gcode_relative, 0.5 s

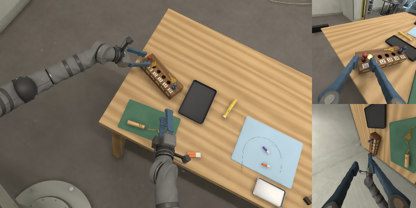R 675 -121 231, 72 60 -35, -41 -5 -91, 36. L 860 177 78, 76 -35 -55, -42 -91 0, 36. Camera 270 -279 1286, 36 19 -91, 72 -68 14

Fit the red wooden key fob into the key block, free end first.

T1 G91 G1 X0.0 Y-0.1 Z0.0
T2 G91 G1 X-52.7 Y23.4 Z47.3
